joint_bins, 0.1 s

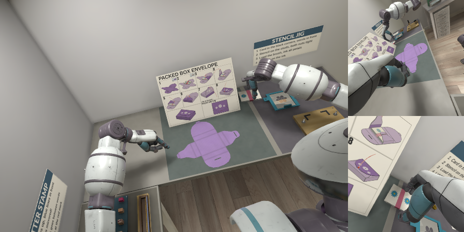R joints 95 38 -59 91 38 -83 57, 893 -211 72, -1 0 -100, 97 -24 -1, 70, tips 21 13 153, 30 103 155, 6 103 154. L joints 75 65 -32 95 103 -84 -55, 685 416 110, 0 0 -100, -25 97 0, 0, tips 44 -96 117, 39 -131 153, 8 -50 81. Torso joints 368. Base. Camera -7 311 991, 70 -4 -71, -26 -95 -20

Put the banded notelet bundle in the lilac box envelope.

128 128 128 127 128 128 128 164 128 126 128 128 130 128 128 130 128 128 128 128 128 128 128 128 0 128 128 128 128 128 128 128 128 128 128 128 128 128
